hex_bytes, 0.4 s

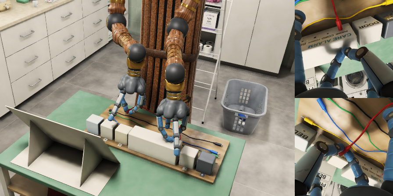R -46 882 1244, -10 99 -12, 80 1 -60, 6, tips 0 -12 178, 116 0 176, 0 13 178, -126 0 173. L 143 880 1051, 2 98 -21, 100 -1 9, 0, tips 0 6 178, 116 0 177, 0 -9 178, -118 0 177. Camera 1854, 3 55 84, 100 -5 0

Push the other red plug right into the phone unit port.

77A966A8B7B57E25C3FFF800800800800800800800800800800800800800800800800800800FFF800800800800800800800800800800800800
